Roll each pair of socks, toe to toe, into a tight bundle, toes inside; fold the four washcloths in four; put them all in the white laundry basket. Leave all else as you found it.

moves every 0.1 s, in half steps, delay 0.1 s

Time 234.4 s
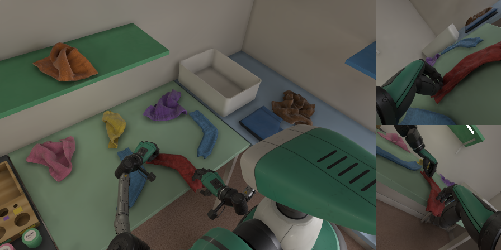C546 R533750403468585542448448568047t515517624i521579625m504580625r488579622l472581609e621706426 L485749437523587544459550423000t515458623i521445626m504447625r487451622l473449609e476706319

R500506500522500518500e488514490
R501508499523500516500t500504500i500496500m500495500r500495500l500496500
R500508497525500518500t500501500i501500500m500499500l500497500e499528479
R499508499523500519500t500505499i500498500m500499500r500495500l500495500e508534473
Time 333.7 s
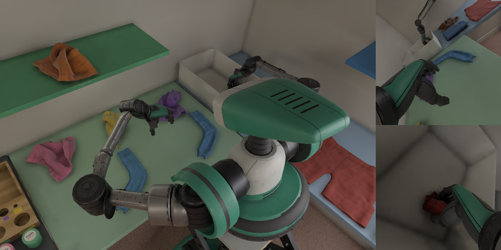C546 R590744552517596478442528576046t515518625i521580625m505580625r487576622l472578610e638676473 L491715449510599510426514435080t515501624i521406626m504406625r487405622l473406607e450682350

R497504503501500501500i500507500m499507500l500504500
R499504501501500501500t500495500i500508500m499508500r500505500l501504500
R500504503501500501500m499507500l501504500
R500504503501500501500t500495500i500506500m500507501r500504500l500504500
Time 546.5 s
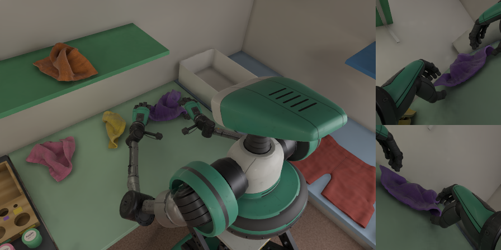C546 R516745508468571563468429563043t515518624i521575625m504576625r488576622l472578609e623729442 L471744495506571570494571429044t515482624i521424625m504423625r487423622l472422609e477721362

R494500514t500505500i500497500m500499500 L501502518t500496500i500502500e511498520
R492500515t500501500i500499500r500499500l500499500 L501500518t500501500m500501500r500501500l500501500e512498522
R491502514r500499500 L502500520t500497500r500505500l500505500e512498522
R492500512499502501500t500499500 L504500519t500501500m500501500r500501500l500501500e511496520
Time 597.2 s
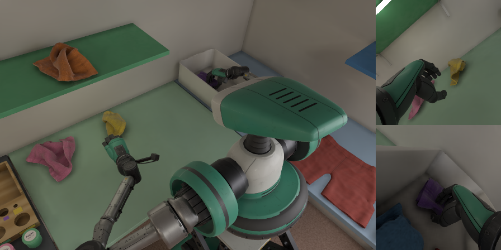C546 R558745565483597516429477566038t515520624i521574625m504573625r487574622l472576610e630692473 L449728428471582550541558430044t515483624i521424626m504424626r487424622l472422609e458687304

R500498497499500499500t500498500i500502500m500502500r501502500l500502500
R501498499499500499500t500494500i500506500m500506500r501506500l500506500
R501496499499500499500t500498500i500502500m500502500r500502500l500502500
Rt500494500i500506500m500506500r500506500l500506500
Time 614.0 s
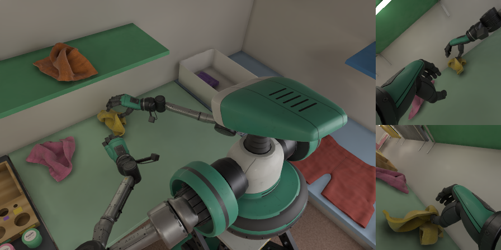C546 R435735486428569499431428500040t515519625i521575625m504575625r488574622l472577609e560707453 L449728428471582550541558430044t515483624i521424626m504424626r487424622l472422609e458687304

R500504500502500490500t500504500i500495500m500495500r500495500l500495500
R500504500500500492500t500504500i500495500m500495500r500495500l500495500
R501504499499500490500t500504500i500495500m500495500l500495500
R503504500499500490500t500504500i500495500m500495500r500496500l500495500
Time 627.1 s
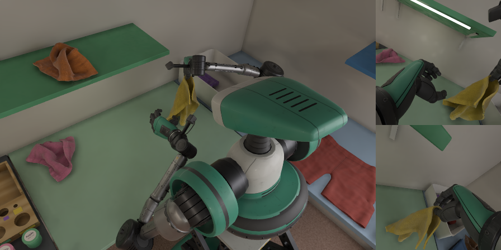C546 R516683498498596527494473596000t514540623i521556625m504556624r488552622l473554609e598666483 L497699452511539592596519481044t515483624i521424626m504424626r487423622l472422609e478727339

R503498503e503488500 L527486538510496488500
R503500503e506492500 L523486542509496489500
L521488543508496488500
L521490543508496488500
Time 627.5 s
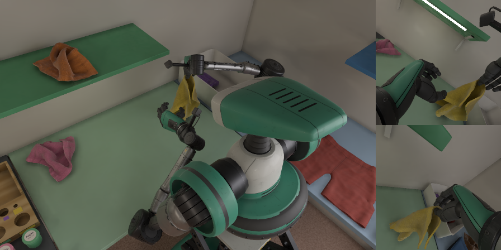C546 R516683499499596527496473596000t514540623i521556625m504556624r488552622l473554609e598663483 L503695460511530595598511485044t515483624i521424626m504424626r487423622l472422609e486730350

L520490545509496489500
L520488545509498489500
L518490540507498490500e523496539
L512494524504498493500
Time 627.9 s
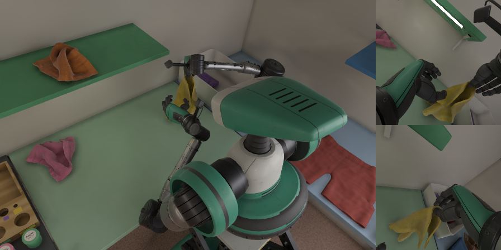C546 R516683499499596527496473596000t514540623i521556625m504556624r488552622l473554609e598663483 L507693470511523597599503488044t515483624i521424626m504424626r487424622l472422609e493731360

hold
hold
R500498497
hold
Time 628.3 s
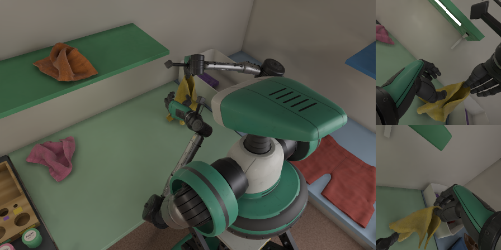C546 R516683499499596527496473596000t514540623i521556625m504556624r488552622l473554609e598663483 L508692474511521597599500489044t515483624i521424626m504424626r487424622l472422609e495731363

hold
L500498500
hold
hold
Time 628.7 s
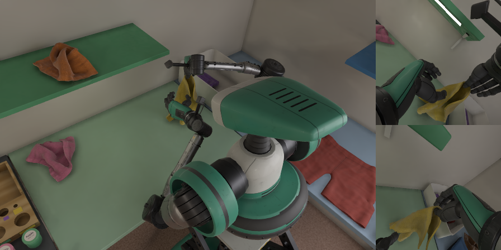C546 R516683499499596527496473596000t514540623i521556625m504556624r488552622l473554609e598663483 L508692473511521597599500489044t515483624i521424626m504424626r487424622l472422609e495731363

hold
hold
hold
hold
hold
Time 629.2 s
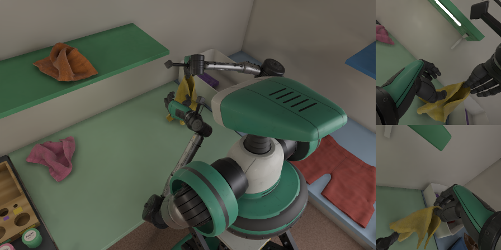C546 R516683499499596527496473596000t514540623i521556625m504556624r488552622l473554609e598663483 L508692473511521597599500489044t515483624i521424626m504424626r487424622l472422609e495731363

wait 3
L505498509
L511496517
L515494522
L513494523
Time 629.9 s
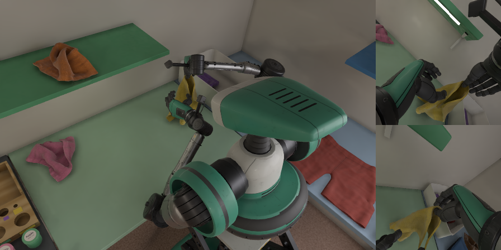C546 R516683499499596527496473596000t514540623i521556625m504556624r488552622l473554609e598663483 L509692475511521597599500489044t515483624i521424626m504424626r487424622l472422609e496730365

L513494523
L515496522
L513498520e506490521
L509498519
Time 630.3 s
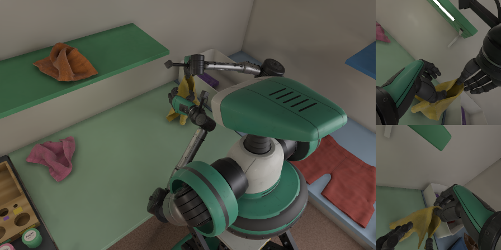C546 R516683499499596527496473596000t514540623i521556625m504556624r488552622l473554609e598663483 L512691480511521597599500489044t515483624i521424626m504424626r487423622l472422609e499729370

L506502519500498500500
L504506519
L501508516
L498508515
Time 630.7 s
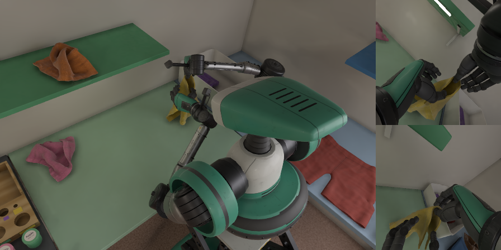C546 R516683499499596527496473596000t514540623i521556625m504556624r488552622l473554609e598663483 L514691485510521597599500490044t515483624i521424626m504424626r487424622l472422609e500728373

L498508515
L498510515
L498510513
L498510510
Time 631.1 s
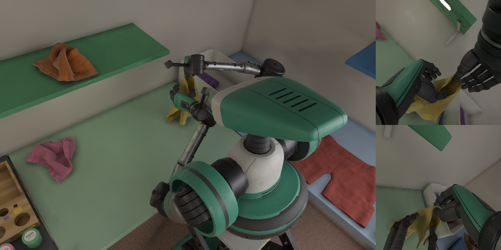C546 R516683499499596527496473596000t514540623i521556625m504556624r488552622l473554609e598663483 L513694488510521597599500490044t515483624i521424626m504424626r487424622l472422609e500727374

L496510504
L494510500t500499500i500501500m500501500
L492510497
L492508494r500502500l500502500
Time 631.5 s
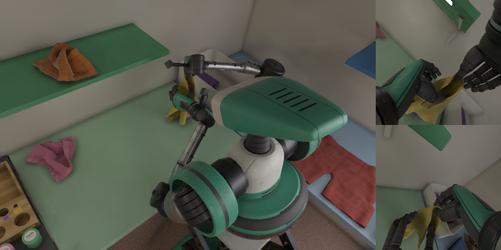C546 R516683499499596527496473596000t514540623i521556625m504556624r488552622l473554609e598663483 L512696490510521597599500490044t515483624i521424626m504424626r487424622l472422609e500727374

L492508494r500501500l500501500
L492510491i500501500r500502500l500501500
L492510491t500499500m500501500r501500500
L493508490t500498500i500501500r500501500
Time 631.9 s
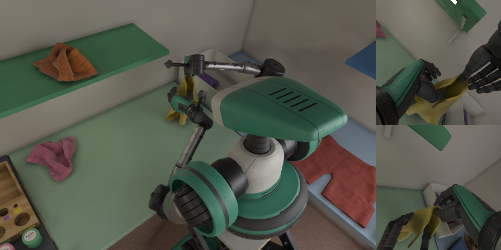C546 R516683499499596527496473596000t514540623i521556625m504556624r488552622l473554609e598663483 L511698488510521597599500490042t515482624i521425626m504424625r487425622l472423609e499728372

L495508491t500496500i500503500m500502500r500506500l500506500e488502490
L495510491t500499500i500501500r500501500l500501500
L495508491t500497500i500503500m500502500r500505500l500505500
L495508491t499500500i500499500m500501500r500498500l500498500
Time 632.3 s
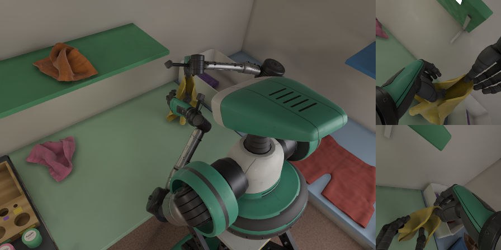C546 R516683499499596527496473596000t514540623i521556625m504556624r488552622l473554609e598663483 L509700486510521597599500490038t516479624i521427626m504426625r487429622l472426609e497729369

L496504493r500498500
Li500499500
Lt500501500
hold
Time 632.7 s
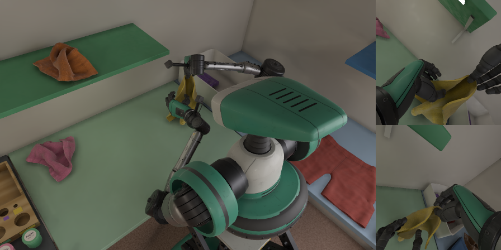C546 R516683499499596527496473596000t514540623i521556625m504556624r488552622l473554609e598663483 L508701485510521597599500490037t515479624i521426626m504427625r487427622l472425609e497730368

hold
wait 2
L503500500t500499500i500501500r500503500l500503500
Lt500495499i500503499m500502499r500507500l500506500
L503500500t500498500i500503500m500503500r500502500l500502500
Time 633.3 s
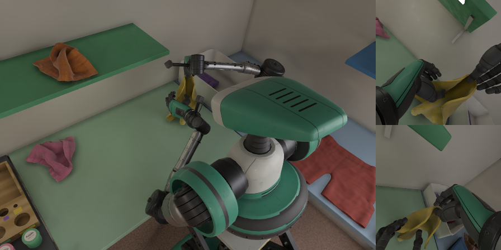C546 R516683499499596527496473596000t514540623i521556625m504556624r488552622l473554609e598663483 L509701485510521597599500490037t515479624i521427626m504427625r487428622l472426609e497730368

L504498499t500499500i500501500m500501500r500504500l500504500
L506498500t501494500i500503500m500501500
L506500500t500496500i500504500m500504500r500504500l500504500
L504500499t500496500i500505500m500505500r500503500
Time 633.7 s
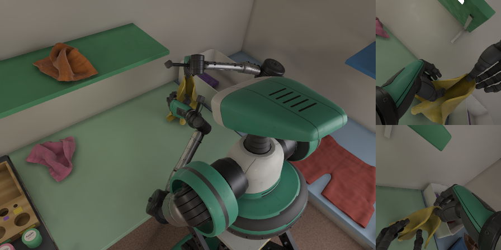C546 R516683499499596527496473596000t514540623i521556625m504556624r488552622l473554609e598663483 L510701485510521597599500490030t515475624i521430625m504429625r487433622l472431609e498730368

Lt500497500i500505500m500505500r500504500l500504500
L503498500t500497500i500505500m500505500
L504500499501502501500t500497500i500505500m500505500r500505500l500505500
L504500499t500497500i500504500m500505500r500503500
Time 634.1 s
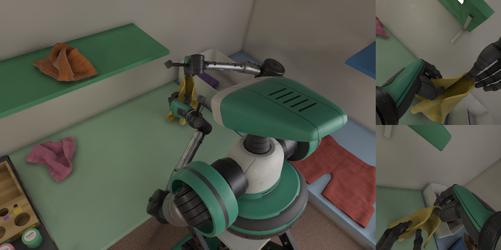C546 R516683499499596527496473596000t514540623i521556625m504556624r488552622l473554609e598663483 L510701485510521597599500490019t515471624i521437625m504436625r487437622l472435609e498730368

L504500499500500500500t500497500i500505500m500505500r500505500l500505500
Lt500497500i500504500m500505500
L503500500t500496500i500505500m500505500r500505500l501505500
L504498499i500505500m500505500r500505500l501505500
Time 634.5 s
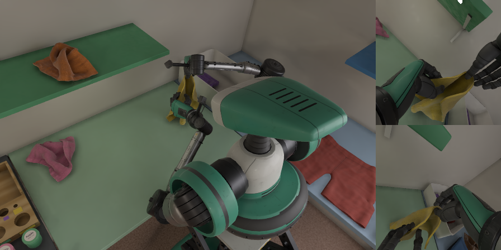C546 R516683499499596527496473596000t514540623i521556625m504556624r488552622l473554609e598663483 L511701485511521597599500489010t515468624i521442625m504442625r487442622l472440609e498730368

L504498499t499496500i500505500m500505500r500505500l500505500
Lt499496500i500506500m500505500r500506500l500505500
Lt500496500i500506499m500505500r500506500l500505500
Lt500495500i500506498m500506500r500505500l500505500
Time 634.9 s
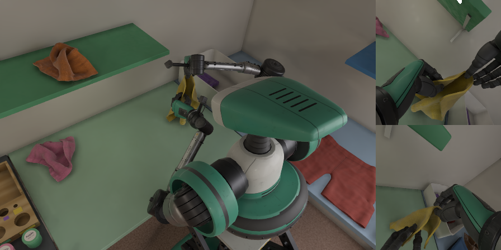C546 R516683499499596527496473596000t514540623i521556625m504556624r488552622l473554609e598663483 L512701485511521597599500489001t515464624i521447626m504448626r487449622l472446609e499730368

Lt500494499l500504500
Lm500503498
Lt501486496i499508497m501504497
Lt502480493i498512496m501506496
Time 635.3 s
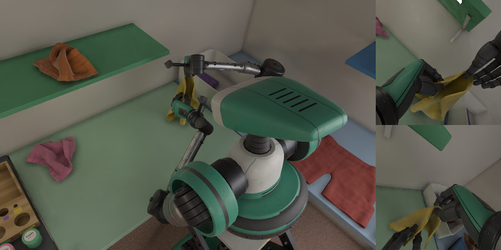C546 R516683499499596527496473596000t514540623i521556625m504556624r488552622l473554609e598663483 L512701485511521597599500489000t515464625i522449626m503450626r487453622l472451609e499730368

Lt502480492
hold
Li499512495
hold
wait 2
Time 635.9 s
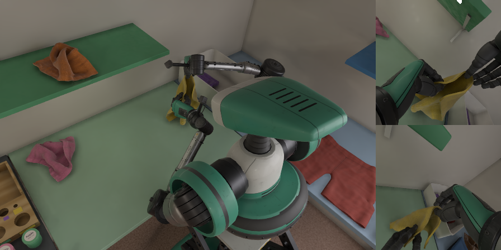C546 R516683499499596527496473596000t514540623i521556625m504556624r488552622l473554609e598663483 L512701485511521597599500489000t515463625i521449626m504450626r487453622l472451609e499730368

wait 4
R497498491500490500500 L493496490498504504500
R495498486501480501500 L485492481496506507500
R495498483501476501500 L478490477496508507500t502480493
R496498481501474501500 L480488478496508507500e465494480
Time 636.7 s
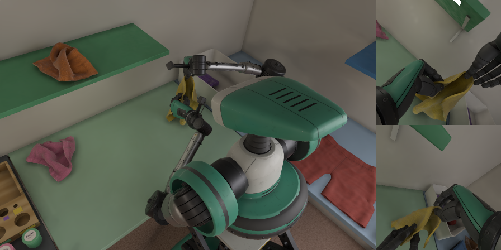C546 R515683497497596528489472595000t514540623i521556625m504556624r488552622l473554609e600663483 L510701483512522597599503487000t515463625i521449626m504450626r487453622l472451609e496730366

R495500483501474501500 L480488478496508507500e465492480
R495500483501476501500 L480488478496508507500e468492480
R495500483501476501500 L480486478495510510500e464492479
R495500483501474501500 L479484481494512511500e460488480
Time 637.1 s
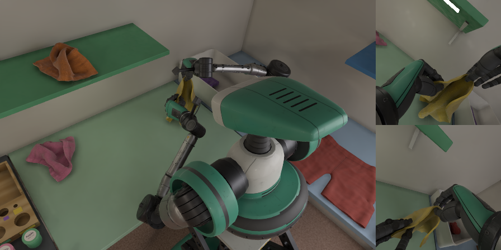C546 R514683494491596528472471591000t514540623i521556625m504556624r488552622l473554609e605664483 L506698478517527595598507481000t515463625i521449626m504450626r487453622l472451609e489729362

R495500483501474501500 L479484481492514512500e458484479
R495498483501476501500 L479484481492514512500e458480479
R495498483501476501500 L479486481492514512500e458478479
R495498483501476501500 L481484482492514512500e460478480
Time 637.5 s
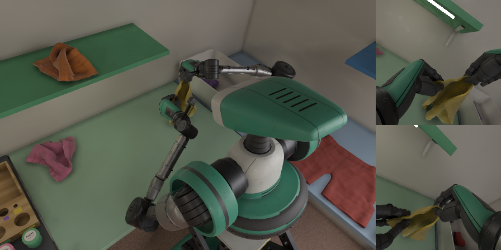C546 R513683490485595527456469584000t514540623i521556625m504556624r488552622l473554609e610665483 L502696474523533591595514471000t515463625i521449626m504450626r487453622l472451609e481726357

R496500484501478501500 L482486484492514512500e461476482
R496500487501480501500 L485486487492514512500e462474483
R496498487501480501500 L485484487494512511500e465474486
R496498487500480500500 L486484488494512511500
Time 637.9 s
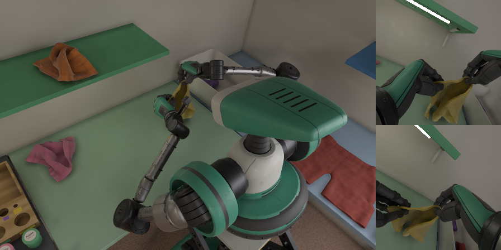C546 R511683487480595525443468575000t515540623i521556625m504556624r488552622l473554609e615666482 L498693470529541587590521461000t515463625i521449626m504450626r487453622l472451609e472720353

R496500487500482500500 L486486488492514512500
R496498487501482501500 L486486488492514512500
R496498487501482501500 L486486488492514512500
R496500487501482501500 L488486490492514512500
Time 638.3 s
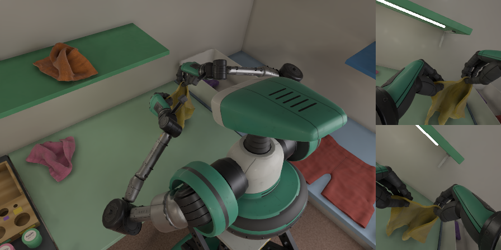C546 R510683484476594523433467566000t515540623i521556625m504556624r488552622l473554609e618666482 L495690467533548581583526451000t515463625i521449626m504450626r487453622l472451609e465715350

R496500487501484501500 L488486490492514512500
R496500487499488501500 L489486491491516514500
R496498487499492501500 L489486491491516514500
R495498488500492500500 L489486491491516514500
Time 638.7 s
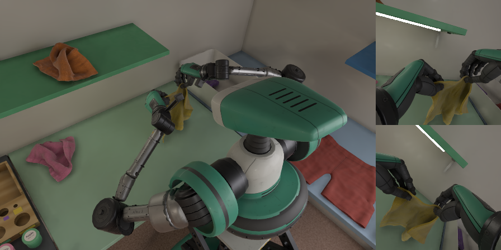C546 R509683481473594520426466558000t515540623i521556625m504556624r488552622l473554609e620667481 L493688465536556574575530441000t515463625i521449626m504450626r487453622l472451609e459708347

R496498487500490500500 L490486490492516515500
R496498487501490501500 L490486490492516515500
R496500487501492501500 L490486490491516514500
R496500487500492500500 L492486491491514514500
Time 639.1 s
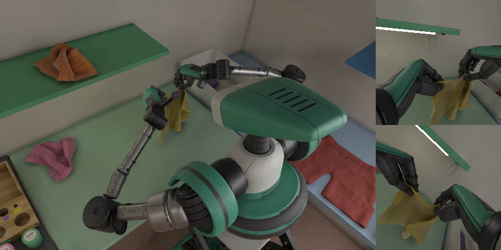C546 R508682478471594519422466553000t515540623i521556625m504556624r488552622l473554609e621667481 L491685463538565566564534431000t515463625i521449626m504450626r487453622l472451609e455700345

L495492494494510508500e487474495
R499498499500498500500
L500500500500500500500
hold
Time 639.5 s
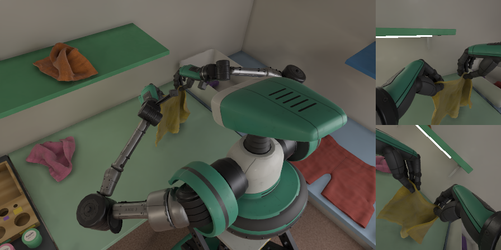C546 R508682477471594518420466550000t515540623i521556625m504556624r488552622l473554609e621668481 L490684461538570560556534425000t515463625i521449626m504450626r487453622l472451609e452695343

hold
hold
hold
hold
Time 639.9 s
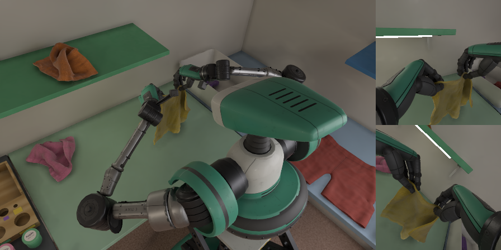C546 R508682477471594518420466550000t515540623i521556625m504556624r488552622l473554609e621668481 L490684461538570561557534425000t515463625i521449626m504450626r487453622l472451609e452695344

hold
hold
hold
hold
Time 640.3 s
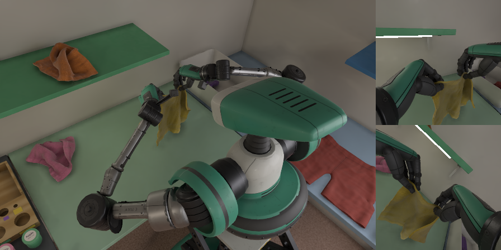C546 R508682477471594518420466550000t515540623i521556625m504556624r488552622l473554609e621668481 L490684461538570561557534425000t515463625i521449626m504450626r487453622l472451609e452695344

hold
hold
hold
hold
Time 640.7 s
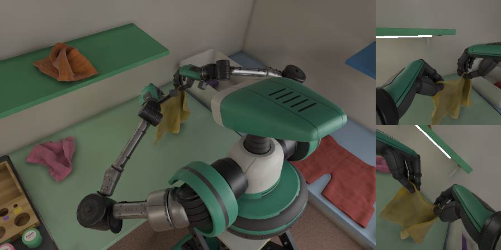C546 R508682477471594518420466550000t515540623i521556625m504556624r488552622l473554609e621668481 L490684461538570561557534425000t515463625i521449626m504450626r487453622l472451609e452695344

hold
hold
hold
hold
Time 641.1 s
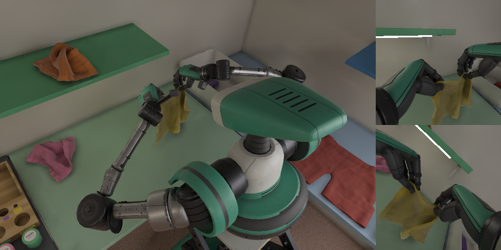C546 R508682477471594518420466550000t515540623i521556625m504556624r488552622l473554609e621668481 L490684461538570561557534425000t515463625i521449626m504450626r487453622l472451609e452695344

hold
hold
hold
hold
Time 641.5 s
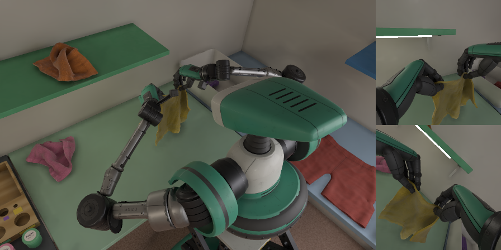C546 R508682477471594518420466550000t515540623i521556625m504556624r488552622l473554609e621668481 L490684461538570561557534425000t515463625i521449626m504450626r487453622l472451609e452695344

hold
hold
hold
hold
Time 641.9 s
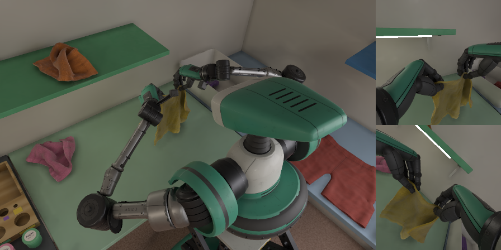C546 R508682477471594518420466550000t515540623i521556625m504556624r488552622l473554609e621668481 L490684461538570561557534425000t515463625i521449626m504450626r487453622l472451609e452695344

hold
hold
hold
hold
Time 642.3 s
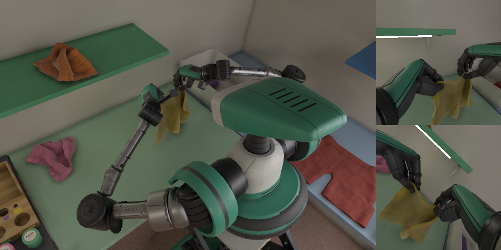C546 R508682477471594518420466550000t515540623i521556625m504556624r488552622l473554609e621668481 L490684461538570561557534425000t515463625i521449626m504450626r487453622l472451609e452695344

hold
hold
hold
hold
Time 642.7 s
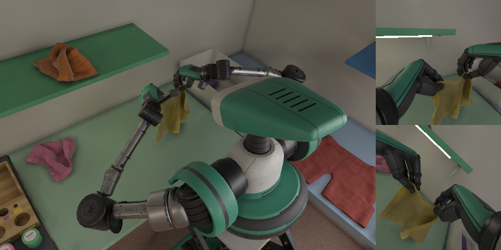C546 R508682477471594518420466550000t515540623i521556625m504556624r488552622l473554609e621668481 L490684461538570561557534425000t515463625i521449626m504450626r487453622l472451609e452695344

hold
hold
hold
hold
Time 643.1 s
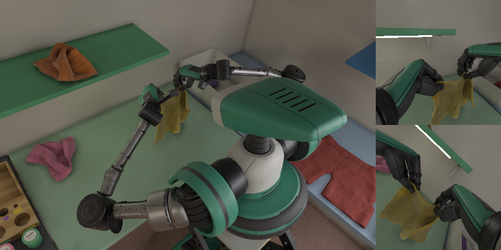C546 R508682477471594518420466550000t515540623i521556625m504556624r488552622l473554609e621668481 L490684461538570561557534425000t515463625i521449626m504450626r487453622l472451609e452695344

hold
hold
hold
hold
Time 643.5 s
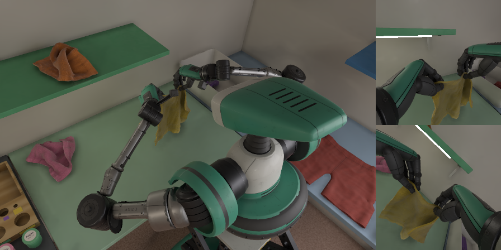C546 R508682477471594518420466550000t515540623i521556625m504556624r488552622l473554609e621668481 L490684461538570561557534425000t515463625i521449626m504450626r487453622l472451609e452695344

hold
hold
hold
hold
